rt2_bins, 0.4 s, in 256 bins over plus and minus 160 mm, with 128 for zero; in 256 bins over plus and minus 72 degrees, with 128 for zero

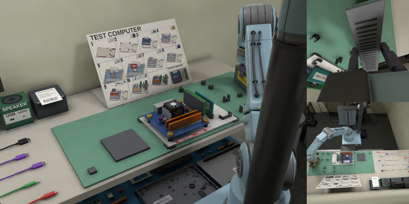R 516 -431 78, 0 0 -100, -36 -93 0, 48. Base. Camera -258 515 625, 73 -47 -50, -55 -84 -2

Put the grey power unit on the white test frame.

0 128 126 124 128 128 128 85 128 128 128
